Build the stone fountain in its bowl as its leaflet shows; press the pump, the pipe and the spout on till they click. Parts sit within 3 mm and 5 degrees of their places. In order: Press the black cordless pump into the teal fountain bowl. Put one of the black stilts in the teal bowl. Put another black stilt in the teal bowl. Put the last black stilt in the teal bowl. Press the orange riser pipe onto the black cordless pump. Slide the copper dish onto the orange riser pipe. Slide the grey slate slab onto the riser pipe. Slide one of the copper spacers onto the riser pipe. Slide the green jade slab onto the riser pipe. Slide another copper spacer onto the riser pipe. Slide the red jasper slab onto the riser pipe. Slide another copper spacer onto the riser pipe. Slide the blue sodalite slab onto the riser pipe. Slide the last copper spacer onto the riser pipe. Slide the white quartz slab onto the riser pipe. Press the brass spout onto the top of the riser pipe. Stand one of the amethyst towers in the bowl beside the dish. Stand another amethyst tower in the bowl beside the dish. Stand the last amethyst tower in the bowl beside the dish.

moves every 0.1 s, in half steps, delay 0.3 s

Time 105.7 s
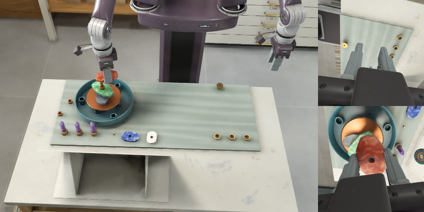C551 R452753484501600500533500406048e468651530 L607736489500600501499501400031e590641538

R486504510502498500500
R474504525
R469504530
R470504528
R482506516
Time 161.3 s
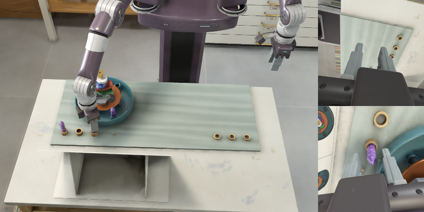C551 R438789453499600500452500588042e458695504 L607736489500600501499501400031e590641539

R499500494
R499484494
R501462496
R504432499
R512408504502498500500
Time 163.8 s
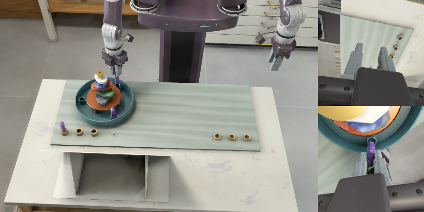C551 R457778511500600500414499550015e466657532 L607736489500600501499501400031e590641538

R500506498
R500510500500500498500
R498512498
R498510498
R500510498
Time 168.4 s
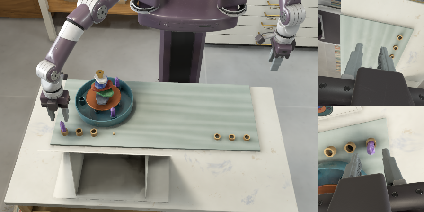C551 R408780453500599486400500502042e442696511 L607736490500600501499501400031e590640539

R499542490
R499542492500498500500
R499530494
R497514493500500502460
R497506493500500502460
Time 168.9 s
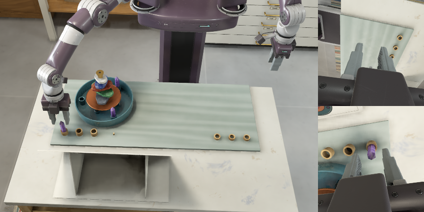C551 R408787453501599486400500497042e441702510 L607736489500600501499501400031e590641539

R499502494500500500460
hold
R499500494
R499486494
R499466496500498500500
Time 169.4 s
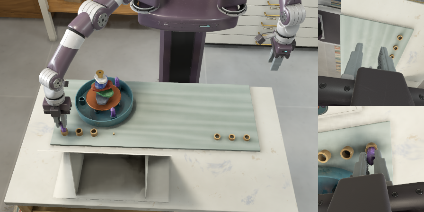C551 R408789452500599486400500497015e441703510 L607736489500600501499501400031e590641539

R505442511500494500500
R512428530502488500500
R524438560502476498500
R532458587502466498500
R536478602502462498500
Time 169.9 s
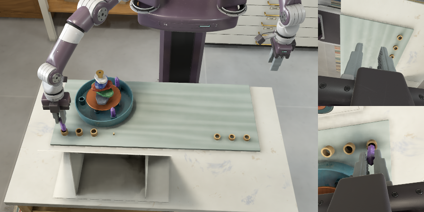C551 R409779455500599485400499494015e443689513 L607736489500600501499501400031e590641539

R538492604504460499500
R536510598504462499500
R532524585504468499500
R521534553502480498500
R509538522502492500500
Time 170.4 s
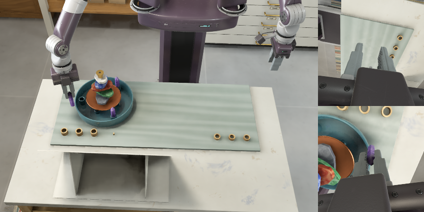C551 R418770480505599486408499462015e446668527 L607736490500600501499501400031e590641539

R501526504502498500500
hold
hold
hold
hold
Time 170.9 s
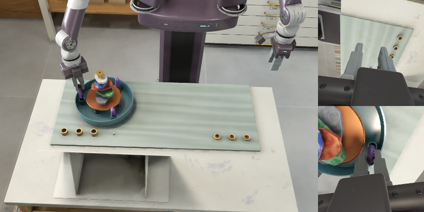C551 R421777491507599488413500450015e445669529 L607736489500600501499501400031e590641538

R501508496500498500500
R499512496
R499516496500498500500
R501518496
R501516496
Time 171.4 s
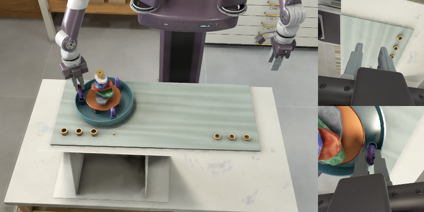C551 R421778491507599488414500450015e445669528 L607736489500600501499501400031e590641538

R501512496
R500508498
hold
hold
R498512498502500498500
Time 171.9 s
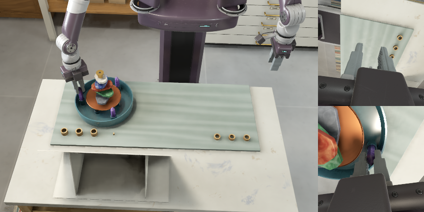C551 R421782490507599488414500449015e444672527 L607736489500600501499501400031e590641539

R498520498
R500524498502502500500
R500524498
R500516498
R500510498502500500515
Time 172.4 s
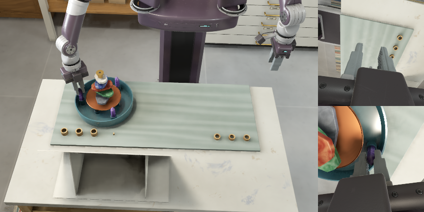C551 R421784491507599488414500449015e443674526 L607736489500600501499501400031e590641539

R500506498502500500512
hold
hold
R498498498
R498480498
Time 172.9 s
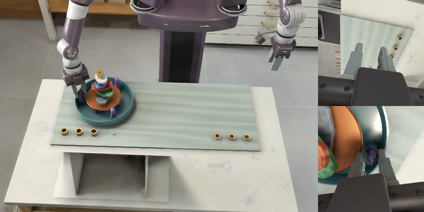C551 R421787491507599489413500450027e443676526 L607736489500600501499501400031e590641539

R494458497
R465440503504500503500
R432430512509500505540
R404436519513502506540
R394450519515502506526
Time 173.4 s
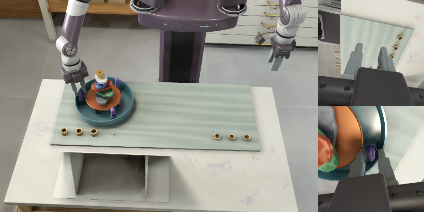C551 R419780491507599489414500450027e443670528 L607736489500600501499501400031e590641539

R411466515513502506500
R440478510509500505500
R469488504505500505500
hold
hold
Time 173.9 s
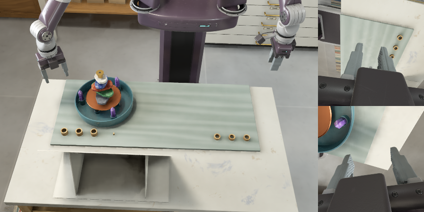C551 R396766496502600499413501451070e436670531 L607736489500600501499501400031e590641538

hold
hold
hold
hold
hold
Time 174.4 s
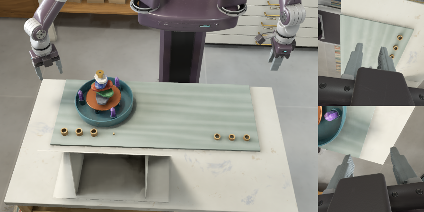C551 R393764496500600501413500451070e436670531 L607736489500600501499501400031e590641538

hold
hold
hold
hold
hold
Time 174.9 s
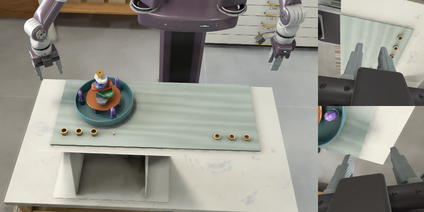C551 R393764496500600501413500451070e436670531 L607736489500600501499501400031e590641538

hold
hold
hold
hold
hold
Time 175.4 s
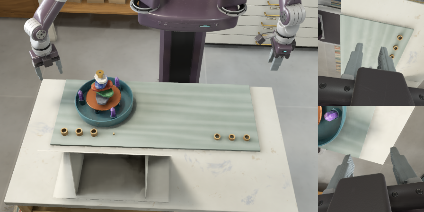C551 R393764496500600501413500451070e436670531 L607736489500600501499501400031e590641538

done
